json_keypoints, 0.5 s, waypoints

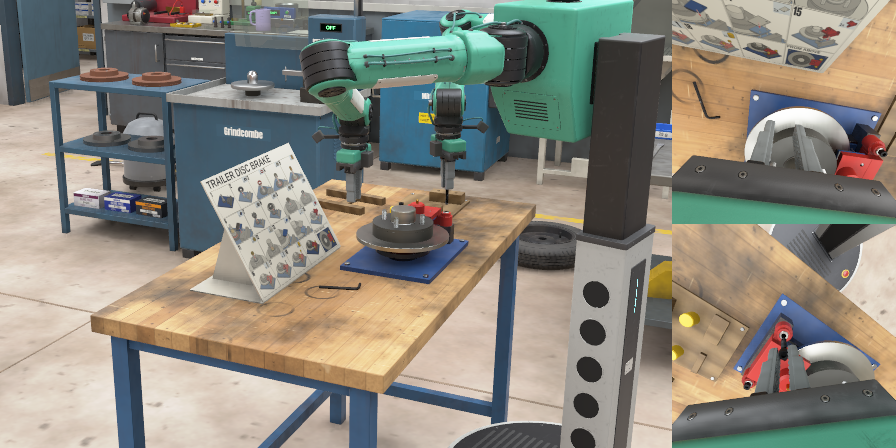R 310 63 166, -2 0 -100, -86 52 2, 11. L 430 301 166, 0 0 -100, 24 -97 0, 24. Base. Camera -921 2082 806, 59 -75 -30, -78 -62 0
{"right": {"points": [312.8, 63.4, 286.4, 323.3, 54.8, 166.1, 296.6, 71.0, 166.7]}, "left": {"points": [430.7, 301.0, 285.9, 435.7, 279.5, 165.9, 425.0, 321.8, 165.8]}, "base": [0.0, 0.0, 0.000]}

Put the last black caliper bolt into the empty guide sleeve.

{"right": {"points": [309.5, 65.0, 269.3, 318.2, 59.5, 149.3, 301.1, 69.8, 149.3]}, "left": {"points": [430.2, 301.9, 285.7, 435.2, 280.3, 165.8, 424.6, 322.7, 165.6]}, "base": [0.1, 0.0, 0.000]}
